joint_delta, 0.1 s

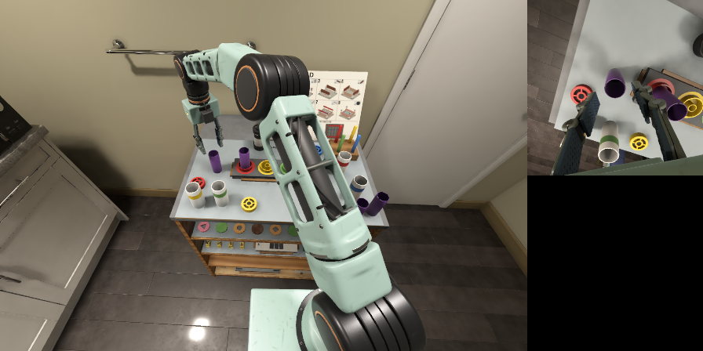R joints -23 53 18 58 -15 71 3, 579 339 154, 0 0 -100, 58 -81 0, 57. Torso joints 395. Base. Camera -4 136 686, 64 1 -77, 2 -100 0

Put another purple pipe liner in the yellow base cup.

R500507499506499487501500 B500500500
